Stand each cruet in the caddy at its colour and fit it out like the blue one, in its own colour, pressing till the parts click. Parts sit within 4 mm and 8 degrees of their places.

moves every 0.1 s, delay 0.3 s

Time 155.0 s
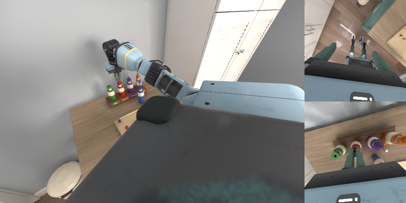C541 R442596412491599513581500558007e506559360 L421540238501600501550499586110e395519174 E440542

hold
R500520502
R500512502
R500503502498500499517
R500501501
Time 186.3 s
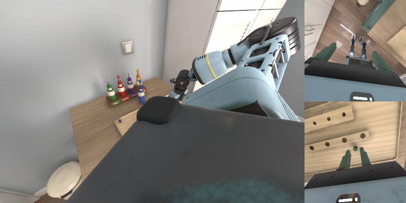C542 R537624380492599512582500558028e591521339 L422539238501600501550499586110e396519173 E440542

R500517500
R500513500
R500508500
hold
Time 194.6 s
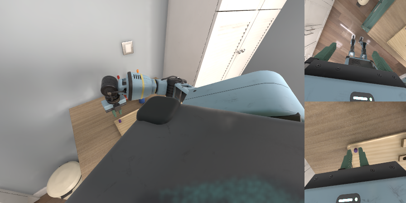C542 R450622354492599512582500557021e530577359 L422540238501600501550499586110e395519173 E440542

hold
hold
hold
hold
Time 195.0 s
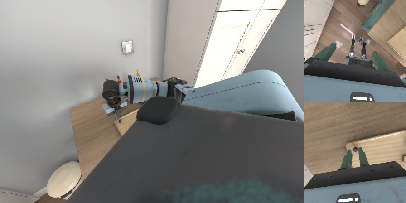C542 R450624353492599512582500557021e531578359 L422540238501600501550499586110e395519173 E440542

R500506499
R501512499
R501517499
R500516499
R500513499
R500508500
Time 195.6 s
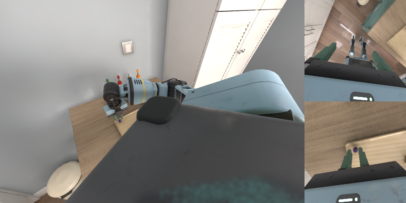C542 R451628353492599512582500557021e531580359 L422540238501600501550499586110e395519173 E440542

R500504500
hold
hold
R500500500500500500479
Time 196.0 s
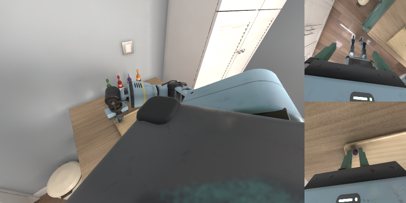C542 R451632353492599512582500557021e531581358 L422540238501600501550499586110e395519173 E440542

hold
hold
hold
hold
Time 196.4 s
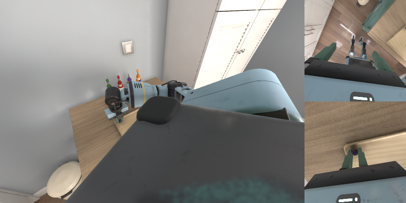C542 R451632353492599512582500557014e531581358 L422540238501600501550499586110e395519173 E440542

hold
R500494501
R501487505
R502479517
R503473529
R504469539
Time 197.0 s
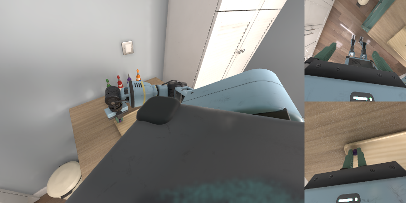C542 R451631353492599512582500557013e531581358 L422540238501600501550499586110e395519173 E440542

R505469543
R505469545
R505468545
R505468546
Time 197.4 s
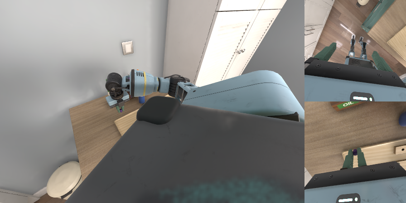C542 R452619366492599511582500558013e533575360 L422540238501600501550499586110e395519173 E440542

R505468546
R505468545
R505468545501500499500
R505469545
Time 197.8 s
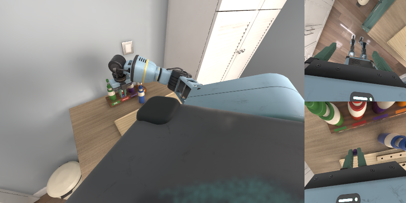C542 R455605386492599511582501558013e533568362 L422540238501600501550499586110e395519173 E440542

R505470543
R504471540
R503475535
R503480528
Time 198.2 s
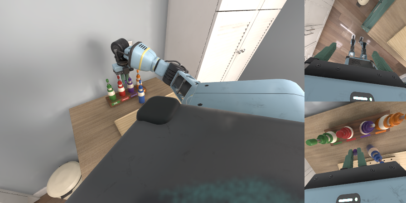C542 R457592405492599511582500558013e527561363 L422540238501600501550499586110e395519173 E440542

R502485522
R501490515
R500494508
R501497504
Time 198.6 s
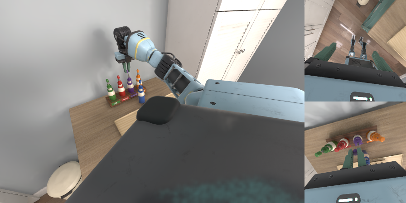C542 R459582418492599510582501558013e518552363 L422540238501600501550499586110e396519173 E440542

R500499502
hold
hold
hold
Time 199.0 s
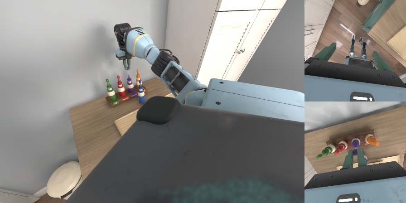C542 R459579421492599511582500558013e514549362 L422540238501600501550499586110e395519173 E440542

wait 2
R500505500
R500509499
R500514499
R500515500
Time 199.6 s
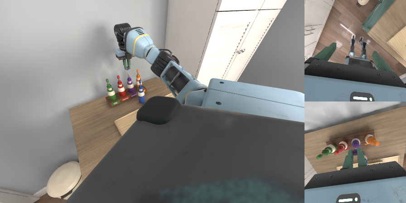C542 R459580422492599511582500558013e514548362 L422540238501600501550499586110e395519173 E440542

R501515500
R501512500
R500513500
R499514500
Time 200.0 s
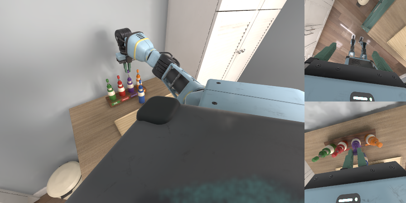C542 R459586421492599511582500558013e515551362 L422540238501600501550499586110e395519173 E440542

R500514500
R501516499
R500517500
hold
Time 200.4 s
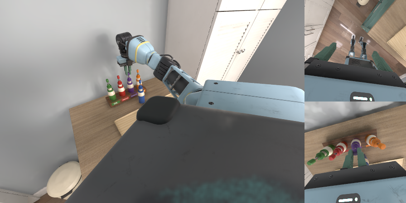C542 R459589422491599512582500558013e516554363 L421540238501600501550499586110e395519173 E440542

hold
hold
hold
R501507501
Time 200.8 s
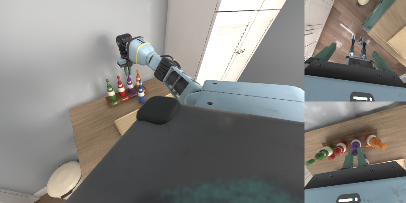C541 R459590422491599513582500558014e517555363 L421540238501600501550499586110e395519173 E440542

R501502501499500499515
R500501501
hold
R500497499
R500497499
R500494500
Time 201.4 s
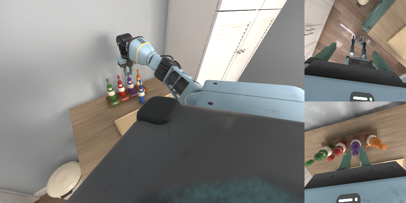C542 R460591421492599512582500558028e518555362 L422540238501600501550499586110e396519173 E440542

R500487500
R499474500
R498463499500500500540
R497459498500500500540
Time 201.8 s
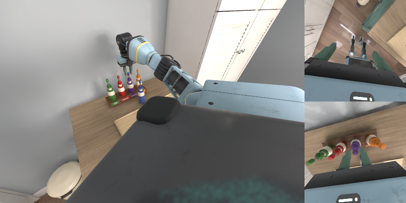C542 R459589421492599512582500558028e517554363 L422539238501600501550499586110e395519173 E440542

R495462498500500499540
R494469497500500499537
R494475497
R496484498
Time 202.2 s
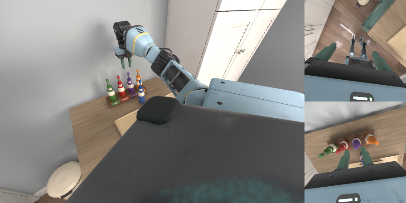C542 R459575421491599512582500558043e513546362 L422539238501600501550499586110e395519173 E440542

R497490498
hold
hold
hold
